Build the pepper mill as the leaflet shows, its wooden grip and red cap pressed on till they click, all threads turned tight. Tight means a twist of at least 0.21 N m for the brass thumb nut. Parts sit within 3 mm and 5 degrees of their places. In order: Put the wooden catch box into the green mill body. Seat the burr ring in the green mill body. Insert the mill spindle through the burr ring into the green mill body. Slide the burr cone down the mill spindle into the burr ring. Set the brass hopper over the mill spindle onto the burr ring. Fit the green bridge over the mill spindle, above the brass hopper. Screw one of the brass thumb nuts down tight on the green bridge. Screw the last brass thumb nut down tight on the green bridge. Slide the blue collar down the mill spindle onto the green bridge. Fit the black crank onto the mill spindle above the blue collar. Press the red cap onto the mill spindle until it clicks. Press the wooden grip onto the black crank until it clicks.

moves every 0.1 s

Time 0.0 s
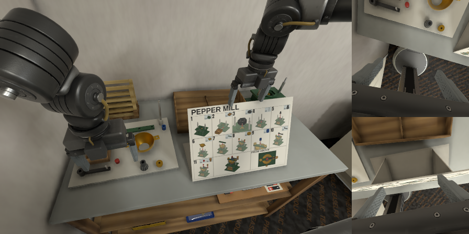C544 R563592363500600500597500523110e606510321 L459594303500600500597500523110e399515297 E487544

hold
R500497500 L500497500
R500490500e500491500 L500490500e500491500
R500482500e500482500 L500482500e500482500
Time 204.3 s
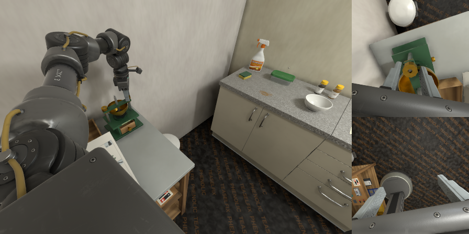C544 R647593255500600500575500433110e637511195 L435632422499600500530500405038e422548364 E542544

L499500499501441500500
L500499499500441500500e499500501
L500500500500440500500
L501500501501441500500e500499500
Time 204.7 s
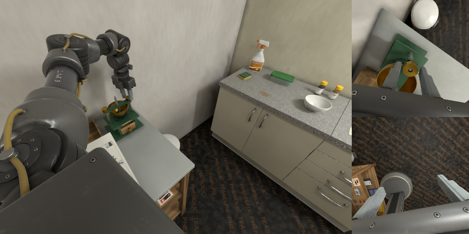C544 R647594255500600500575500433110e638512196 L435633422499600500593501464038e422550365 E542544

L500501500501441500500
L500499499500441499500e498499500
L499499499500442499500
L500499500501445500483
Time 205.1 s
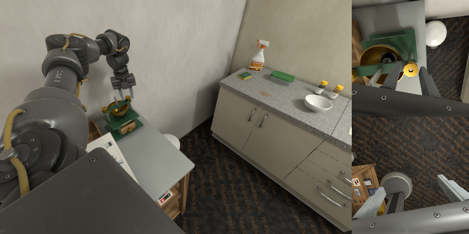C544 R647594255500600500575500433110e638512196 L435632422499600500587500548038e422550364 E542544

L500501500500465500500
L500500500500488500500
hold
hold
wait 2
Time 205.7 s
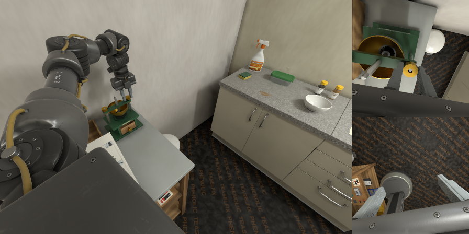C544 R647594255500600500575500433110e638512195 L435633422499600500576500565029e422551364 E542544

L500500499500500500490
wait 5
L500500499500525500500e499495499
L500500499500549500500
L499500499499558500500
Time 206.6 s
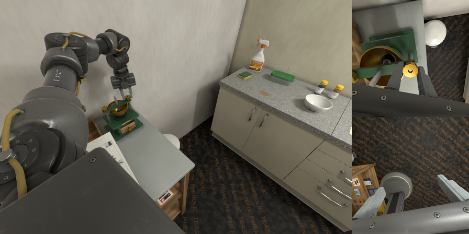C544 R647593255500600500575500433110e637512195 L435632422500600501594500535029e422549364 E542544

L500500499499560500500
L500500499499559501500e500491500
L500500499500559501500
L500500499499559501500
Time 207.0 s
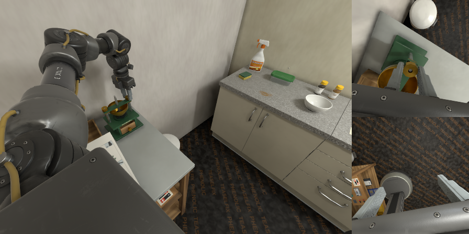C544 R647593255500600500575500433110e638512195 L435632422500600501580500440029e422546364 E542544

L500500499499558501500
L500500499500559500500
L500500499500559500500e500500500
L500500499499559500500
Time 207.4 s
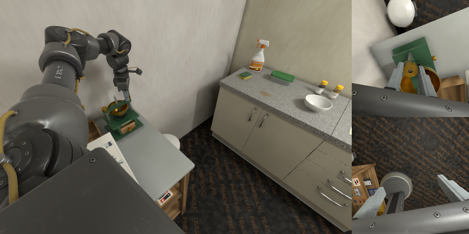C544 R647593255500600500575500433110e638512195 L435633422500600500504500400029e422545364 E542544

L500500499499558500500e499501500
L500500499500559501500
L500500499499560501500
L500500498499559500500e500500500
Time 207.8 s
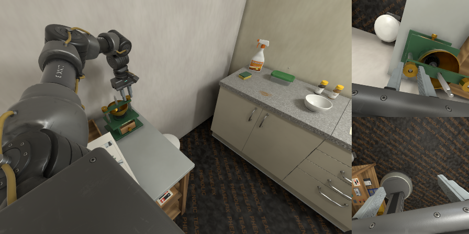C544 R647593255500600500575500433110e638512195 L435632422499600500425500434029e423544364 E542544

L500500498499559500500
L500500498499559500500e499502500
L500500498499559500500
L500500498499558501500e502502501
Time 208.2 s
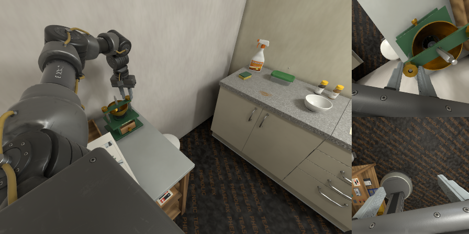C544 R647593255500600500575500433110e638512195 L435632422500600500401500516029e422545364 E542544

L500500498499558501500
L500500498499559500500e500500500
L500500499499559500500
L499500499499559500500e499501500
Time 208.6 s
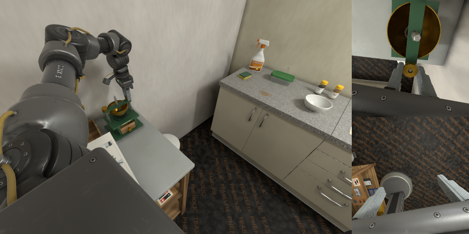C544 R647593255500600500575500433110e638512195 L435632422499600500450499587029e423544364 E542544

L499500499499559500500
L499500499499559500500e499501500
L500499499500555500510
L500499499500535501509
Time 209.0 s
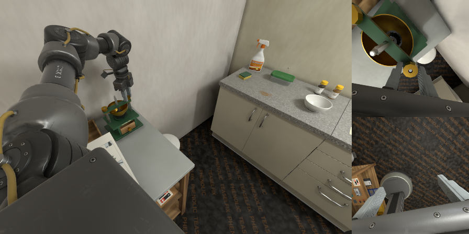C544 R647593255500600500575500433110e638512195 L435633422500600501529500596039e422545364 E542544

hold
L500499500500502500500
L500500500
hold
hold
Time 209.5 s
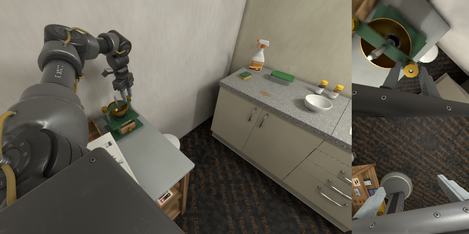C544 R647593255500600500575500433110e637512195 L435633422499600501533500594038e422544364 E542544

hold
hold
L500500500500476500500
L500500500500453500500
L500500500500445500500
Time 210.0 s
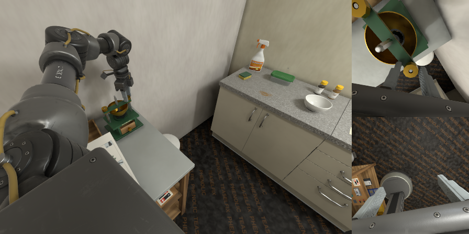C544 R647593255500600500575500433110e637512196 L435633422499600500500500600038e422546364 E542544

L500500500500444500500
L500500499501445500500
L500500499501444500500
L500499500501444500500
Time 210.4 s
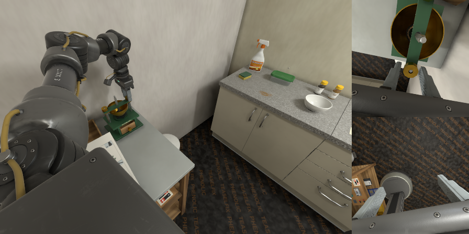C544 R647593255500600500575500433110e638512195 L435633422499600500433499574038e422549364 E542544

L500499500501445500500
L500500500500444500500e500500501
L500500500500444499500
L501500500501445500500e499499500
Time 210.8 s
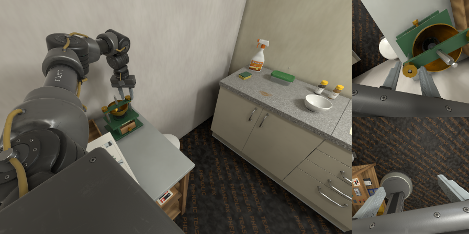C544 R647593255500600500575500433110e638512195 L435632422500600500401500489038e422549364 E542544

L500500499501445500500
L500499500500445500500e500498501
L499500500500444500500
L501500500500444500500e500500501
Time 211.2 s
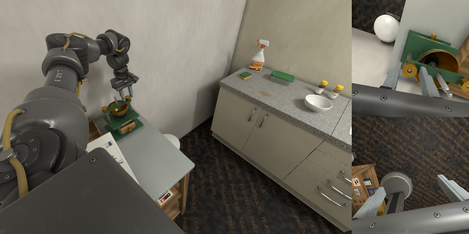C544 R647593255500600500575500433110e638512196 L435632422499600500441500419038e422549365 E542544

L500500500500444500500
L500500500501444500500e499499499
L500500499501445500500
L500499499500445500500e501497500
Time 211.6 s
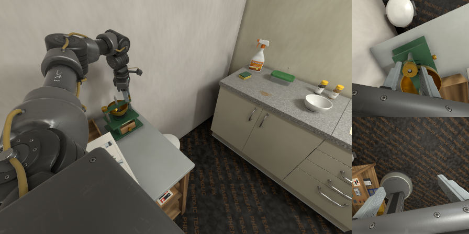C544 R647593255500600500575500433110e637512195 L435632422499600501521501402038e421549364 E542544

L500500500500444500500
L501500501501444500500
L500500500500445500500e499498500
L499499500500444499500
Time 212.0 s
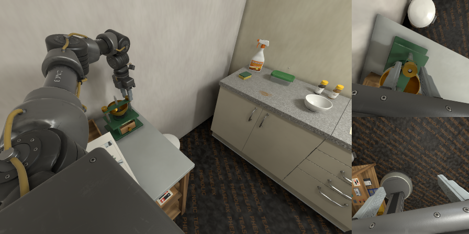C544 R647593255500600500575500433110e637511195 L435632422499600500587501450038e422549364 E542544

L500499499501448500483e500498499
L499500499500467500500
L500500500
L500500500500498500500
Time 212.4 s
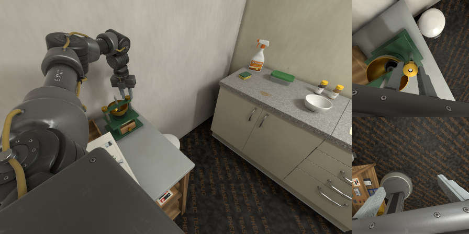C544 R647593255500600500575500433110e637512196 L435632422499600500600501498029e422549365 E542544

hold
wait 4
L499501500
hold
hold
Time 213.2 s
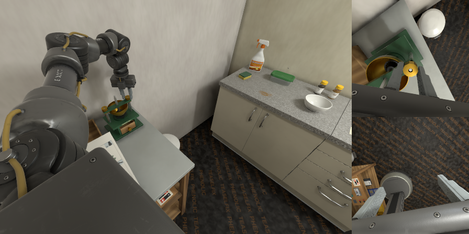C544 R647593255500600500575500433110e637512196 L435632422499600500600501498029e422549365 E542544

L499501500500524500500
L499501500500548500500
L499501500500556500500
L499501500499557500500e501491500
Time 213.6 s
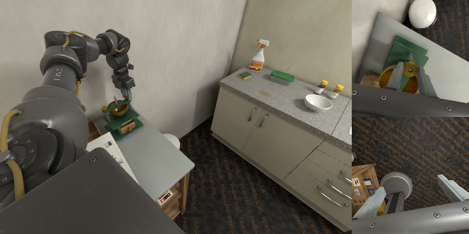C544 R647593255500600500575500433110e637512196 L435632422500600500577501436029e422548364 E542544

L500501500499558500500
L500501500500557501500
L500501499500558501500
L500501499499559500500e499500500
